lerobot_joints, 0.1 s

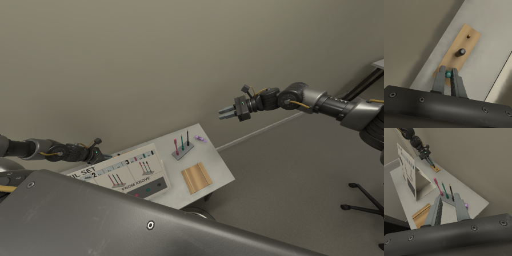R joints 87 27 -102 83 -27 35 -117, 579 -12 327, -12 85 -52, 99 15 1, 26. L joints 57 82 -121 89 -3 8 -114, 331 588 39, 36 -22 -91, -52 -85 0, 12. Torso joints 831. Base. Head 14 52. Camera 123 19 770, 60 15 -78, 25 -97 0
{"right_j1.pos": 86.5, "right_j2.pos": 27.4, "right_j3.pos": -101.5, "right_j4.pos": 82.7, "right_j5.pos": -26.8, "right_j6.pos": 34.7, "right_j7.pos": -117.5, "right_grip.pos": 23, "left_j1.pos": 56.6, "left_j2.pos": 82.2, "left_j3.pos": -121.1, "left_j4.pos": 88.6, "left_j5.pos": -3.3, "left_j6.pos": 7.7, "left_j7.pos": -114.4, "left_grip.pos": 11, "t1.pos": 831.1, "forward.pos": 0.0, "left.pos": 0.0, "turn_left.pos": 0.0, "pan.pos": 14.3, "tilt.pos": 51.6}

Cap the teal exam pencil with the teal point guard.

{"right_j1.pos": 86.5, "right_j2.pos": 27.4, "right_j3.pos": -101.5, "right_j4.pos": 82.7, "right_j5.pos": -26.8, "right_j6.pos": 34.7, "right_j7.pos": -117.5, "right_grip.pos": 23, "left_j1.pos": 57.1, "left_j2.pos": 82.8, "left_j3.pos": -120.8, "left_j4.pos": 89.2, "left_j5.pos": -4.1, "left_j6.pos": 7.6, "left_j7.pos": -114.7, "left_grip.pos": 0, "t1.pos": 831.1, "forward.pos": 0.2, "left.pos": 0.0, "turn_left.pos": 0.0, "pan.pos": 14.2, "tilt.pos": 51.6}
